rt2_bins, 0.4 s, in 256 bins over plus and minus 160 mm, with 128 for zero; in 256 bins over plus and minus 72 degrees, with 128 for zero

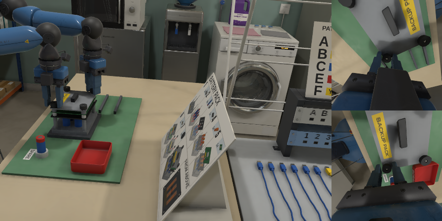R 473 -64 930, 0 0 -100, 100 -4 0, 31. L 571 74 930, 0 0 -100, -77 64 0, 31. Base. Camera 863 -1061 1414, -2 90 -43, 100 5 7

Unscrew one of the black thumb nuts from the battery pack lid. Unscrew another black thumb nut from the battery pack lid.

0 128 128 128 128 128 48 170 128 128 128 128 128 48 171 128 128 128
